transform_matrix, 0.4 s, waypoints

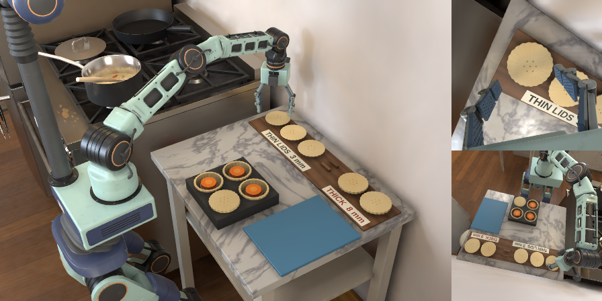R 706 128 865, -1 0 -100, 65 -76 0, 101. Base. Camera -293 -1140 1941, 41 67 -62, 83 -55 -4
matrix: 0.756 0.655 -0.007 0.706 0.655 -0.756 -0.005 0.128 -0.008 -0.001 -1.000 0.865; gripper: 0.101
base: 0.000 0.000 0.000

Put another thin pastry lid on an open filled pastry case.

matrix: 0.759 0.651 0.007 0.715 0.651 -0.759 -0.005 0.134 0.002 0.008 -1.000 0.857
